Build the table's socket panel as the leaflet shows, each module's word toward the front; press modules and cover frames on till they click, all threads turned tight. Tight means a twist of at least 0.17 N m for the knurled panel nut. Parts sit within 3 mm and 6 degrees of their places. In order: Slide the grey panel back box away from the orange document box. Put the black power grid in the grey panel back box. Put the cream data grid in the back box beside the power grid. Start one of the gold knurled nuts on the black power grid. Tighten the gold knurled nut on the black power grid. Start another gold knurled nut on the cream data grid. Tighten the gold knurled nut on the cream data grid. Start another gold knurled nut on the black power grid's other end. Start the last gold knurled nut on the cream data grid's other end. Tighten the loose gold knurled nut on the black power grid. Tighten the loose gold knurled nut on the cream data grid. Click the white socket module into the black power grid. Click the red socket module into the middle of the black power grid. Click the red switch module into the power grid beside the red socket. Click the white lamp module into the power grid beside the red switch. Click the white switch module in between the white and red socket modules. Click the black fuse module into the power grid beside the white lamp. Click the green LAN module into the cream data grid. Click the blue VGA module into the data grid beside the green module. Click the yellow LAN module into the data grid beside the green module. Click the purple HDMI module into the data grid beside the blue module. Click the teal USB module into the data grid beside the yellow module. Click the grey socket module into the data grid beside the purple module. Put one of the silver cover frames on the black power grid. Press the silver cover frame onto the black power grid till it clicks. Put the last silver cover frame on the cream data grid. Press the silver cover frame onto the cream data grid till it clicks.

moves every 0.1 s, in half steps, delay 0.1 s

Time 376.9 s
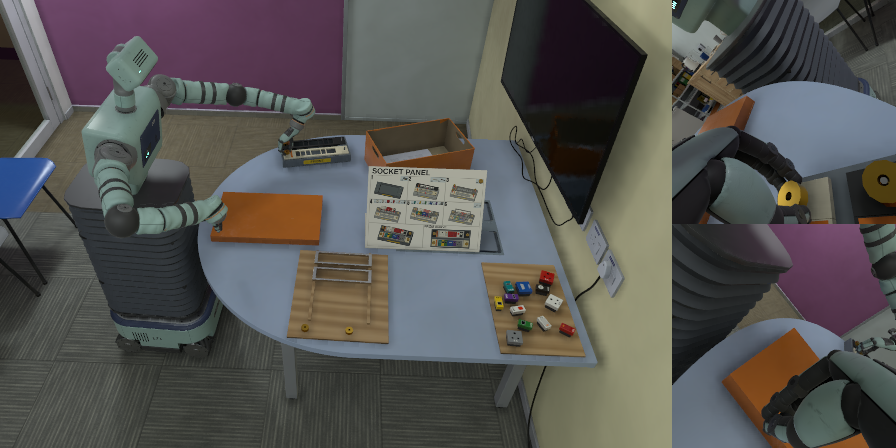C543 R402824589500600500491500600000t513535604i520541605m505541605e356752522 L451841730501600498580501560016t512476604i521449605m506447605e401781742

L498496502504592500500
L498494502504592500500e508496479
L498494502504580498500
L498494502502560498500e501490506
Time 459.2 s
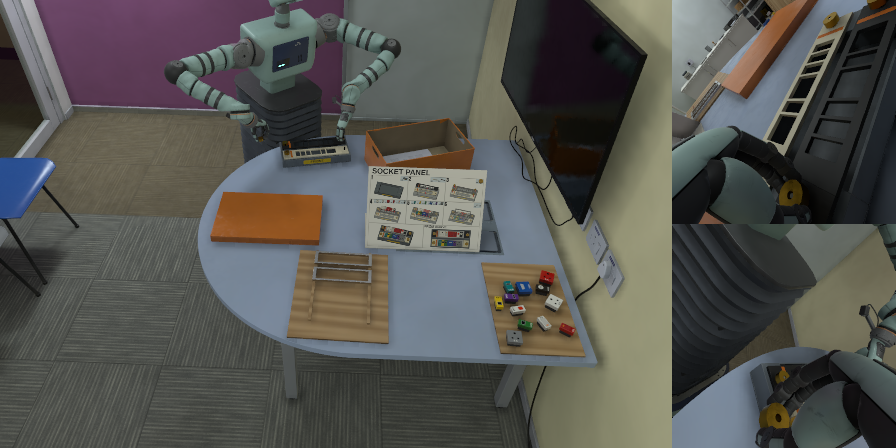C543 R424824728500600500569500573016t513524604i520553605m505553605e348752733 L511842758501600501537499593016t512476604i521447605m505448605e565767829

L502496500498560500500
L500496498496548498500e498520498
L500498502500550500500
L500498504502566502500
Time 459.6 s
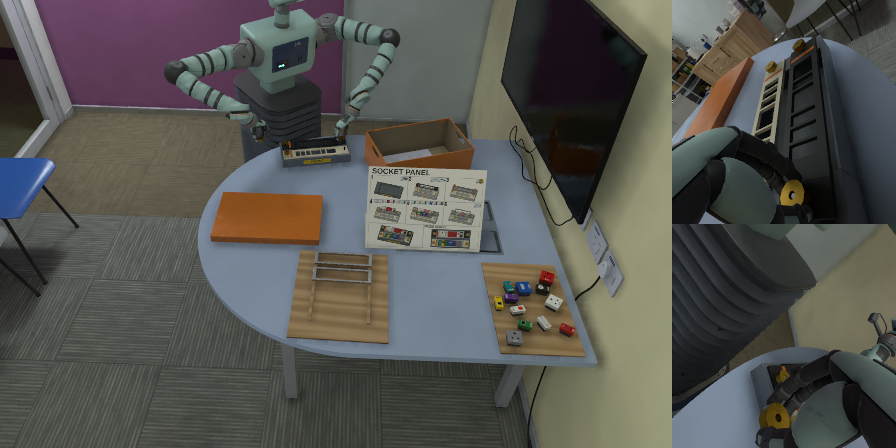C543 R424824728500600500568500573016t513524604i520553605m505553605e348751733 L511841758501600500576499565016t513477604i521448605m505449605e563756822

L500498502500582502500
L498498502500590502500
L498498504500592500500e463528446
L498496504500592500500
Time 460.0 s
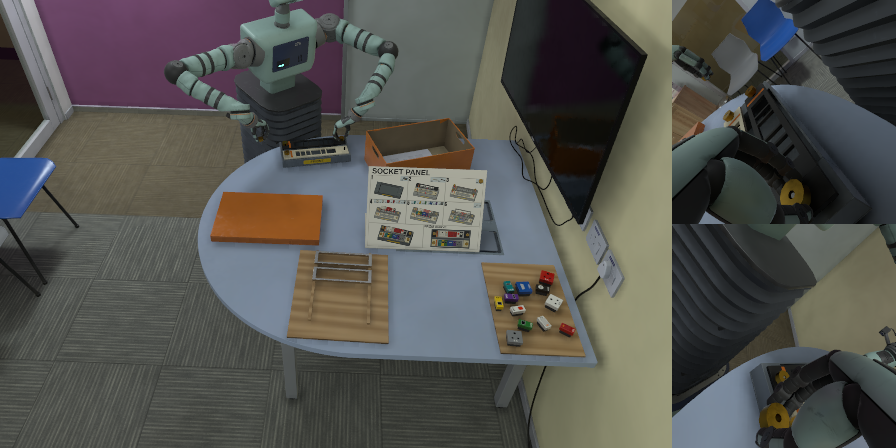C543 R424824728500600500569500573016t513524604i520553605m505553605e348752733 L511841758500600501599500513016t513477604i521448605m505449605e560770820

L498496504500592500500
L498498504498592498500
L498498504498592498500e444498440
L500496504500592498500
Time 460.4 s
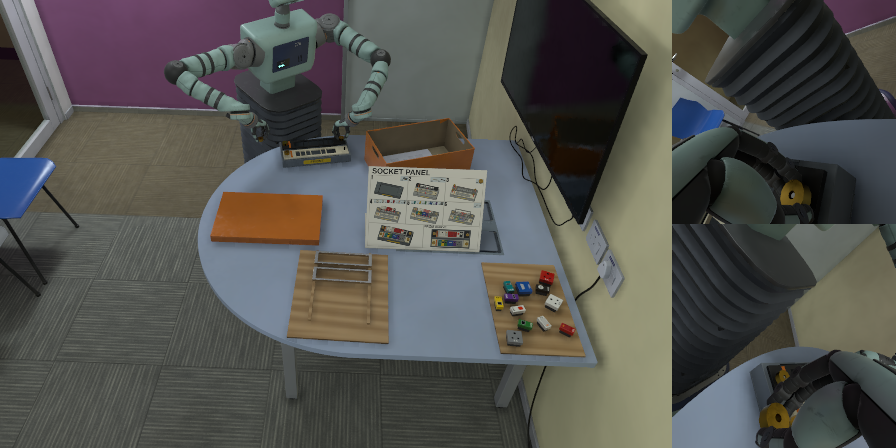C543 R424824728500600500569500573016t513524604i520553605m505553605e348751733 L511841758499600500584501446016t514477604i521448605m505449605e551772807

L500498504500592498500
L500498504500590498500
L500496504500592498500
L500498504498592498500e464494474
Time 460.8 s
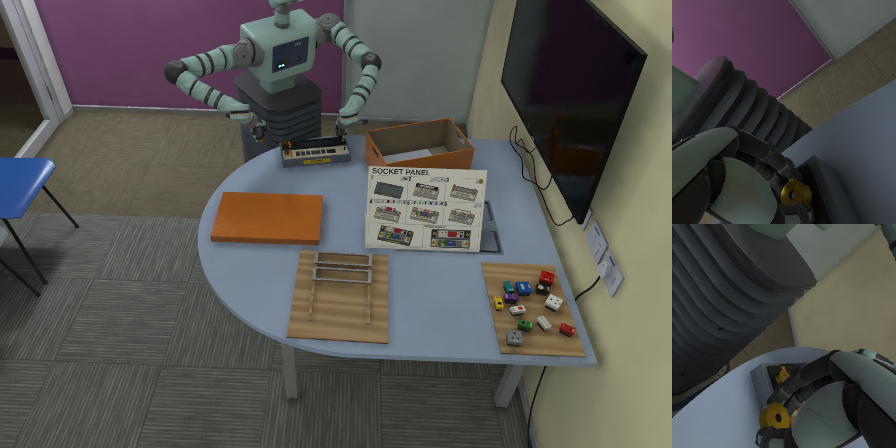C543 R424824728500600500569500573016t513524604i520553605m505553605e348751733 L511841758499600501531501405016t514477604i521448605m505449605e540772797

L500498504498592498500
L500496504498592498500t499481494m500506497e483494488
L502498502498592498500
L502498502498592498500
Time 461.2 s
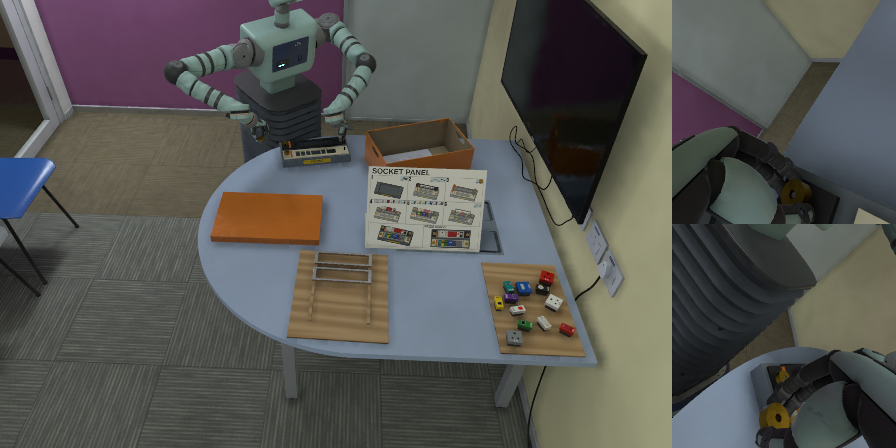C543 R424824728500600500569500573016t513524604i520553605m505553605e348752733 L511841758499600501463500407016t515477604i521447605m505449605e535770794

L500496504498590498500
L500496502498574500500
L500498502498554500500
L500496502498530498500
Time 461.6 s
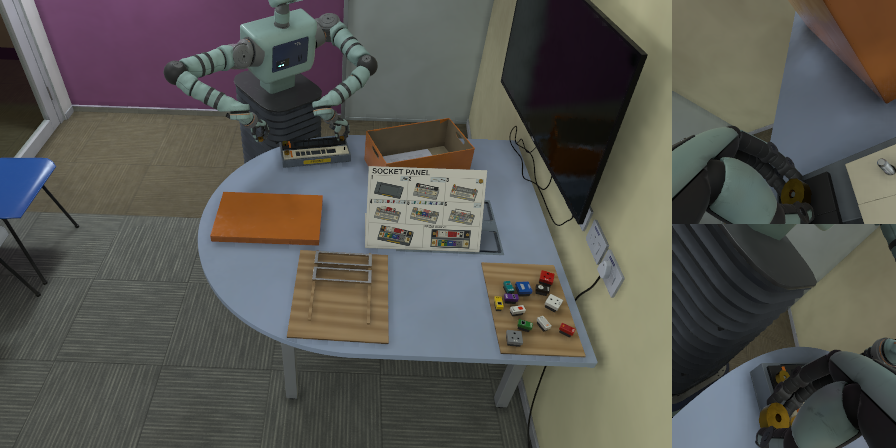C543 R424824728500600500569500573016t513524604i520553605m505553605e348752733 L511842758499600501415500448016t514476604i521447606m505448605e538773796

hold
hold
L500496504498498500500t499490497i498506498m500504498
L500498504498496500500t500499500i500501500m500501500
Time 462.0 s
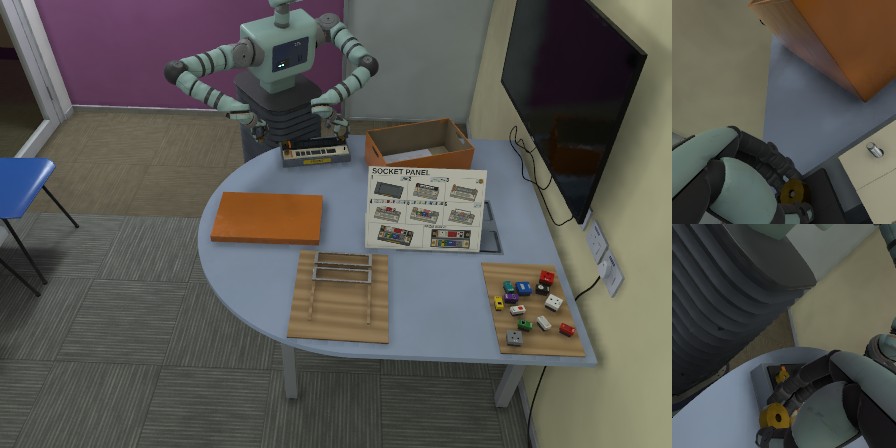C543 R424824728500600500569500573016t513524604i520553605m505553605e348752733 L511842758500600501409500459016t514476604i521447606m505448605e539774797

L500498504498494500500t500501500i500499500m500499500
L500496502500490500500t500502500i500499500m500499500
L500498502500474500500t500502500i500498500m500498500
L500498502500454500500t500502500i500498500m500497500
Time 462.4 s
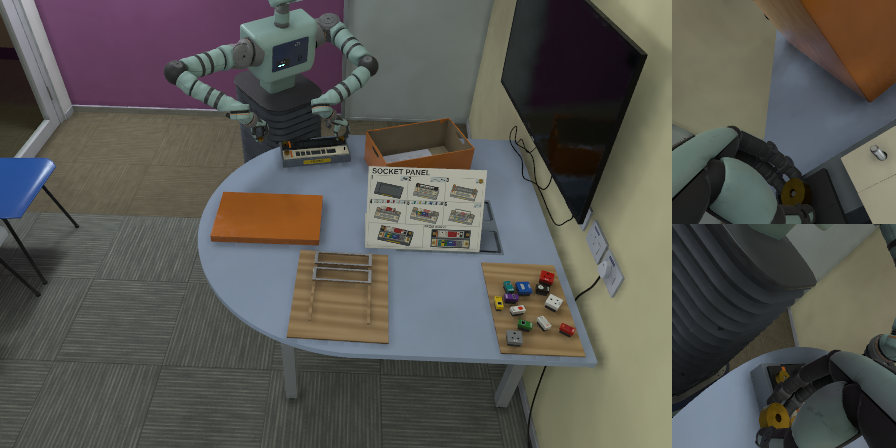C543 R424824728500600500569500573016t513524604i520553605m505553605e348752733 L511842759500600501412500452021t514479605i522445606m505446605e538773796

L500496502500428500500t499507500i499492500m500491500
L500496502500406500500t499507500i499492499m500491500
L500496502498396500500t499505500
L500496504498396500500t499502500m500497500
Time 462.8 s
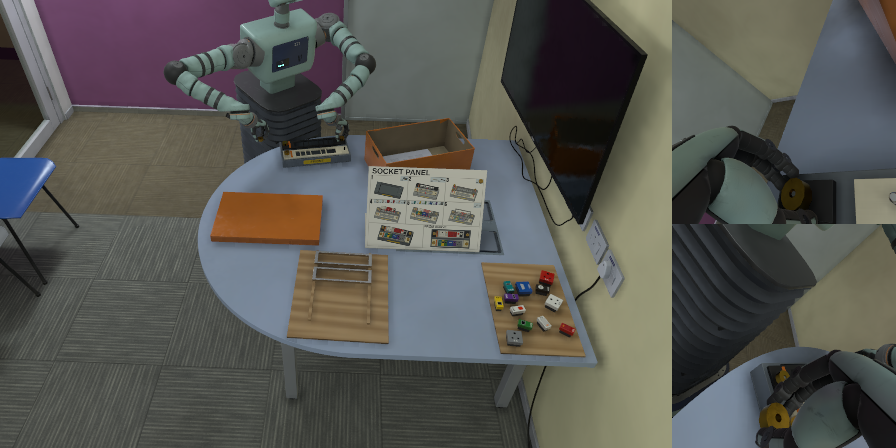C543 R424824728500600500569500573016t513524604i520553605m505553605e348752733 L511842758500600501446500416032t514484605i521438606m505439605e535770793

L500496502500398500500
L500496502500396500500
L502496502500396502500
L502498502500398502500i499500500
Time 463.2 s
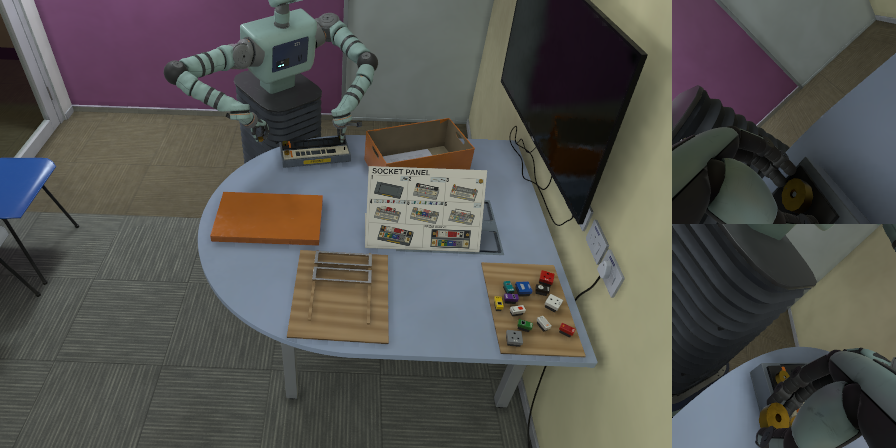C543 R424824728500600500569500573016t513524604i520553605m505553605e348752733 L510841758501600500523500403037t513486605i521436605m505436605e539769796

L502498502500396502500e557522554
L502498504498396500500
L502498504498396500500
L502498502498396502500
